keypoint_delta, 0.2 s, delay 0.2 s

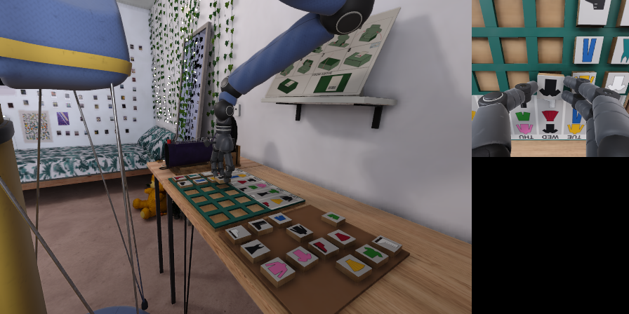R -44 284 847, 0 100 0, -49 0 87, 44, tips 0 -34 176, 15 33 178, -15 32 178. Camera 1083, 1 23 97, 100 -4 0

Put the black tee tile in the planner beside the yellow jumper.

R500506500496500515505500485t500521494i500482495m500482495
